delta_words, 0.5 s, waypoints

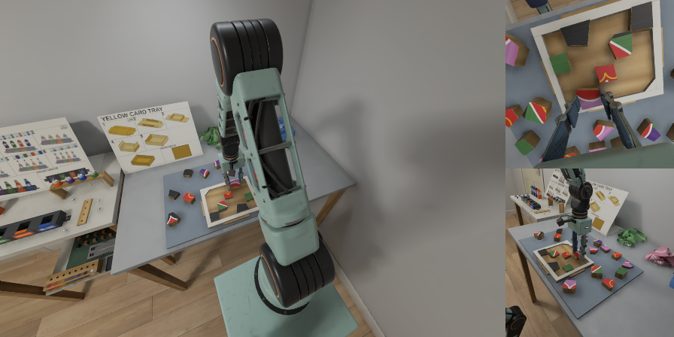R -86 650 483, 0 100 0, -93 0 -37, 44. Base. Camera 704, 0 75 66, 100 0 0

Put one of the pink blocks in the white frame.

R right 1 down 3 near 1 tipaway 0 close 9
